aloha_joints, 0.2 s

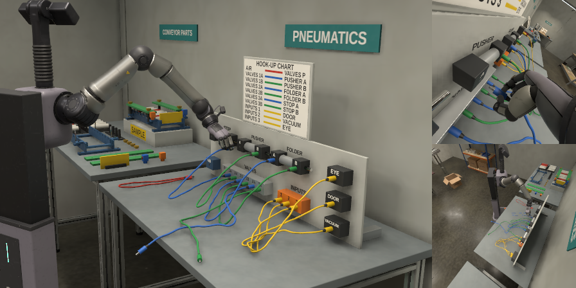R joints 148 32 -29 92 107 43 -39, 408 -574 1032, 29 -18 -94, -53 -85 0, 2, tips 15 28 91, 16 48 92, 6 38 53, -8 36 47. Torso joints 825. Base. Camera -1214 -1454 1488, 84 49 -23, 50 -87 1
[2.589, 0.565, -0.508, 1.600, 1.875, 0.749, -0.679, 0.03, 0.015, 0.028, 0.091, 0.016, 0.048, 0.092, 0.006, 0.038, 0.053, -0.008, 0.036, 0.047, 0.825, 0.000, 0.000, 0.000]

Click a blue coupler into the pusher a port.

[2.574, 0.579, -0.491, 1.562, 1.885, 0.764, -0.702, 0.00, 0.018, 0.052, 0.074, 0.020, 0.025, 0.073, 0.006, 0.037, 0.054, -0.008, 0.035, 0.048, 0.825, 0.000, 0.000, 0.000]
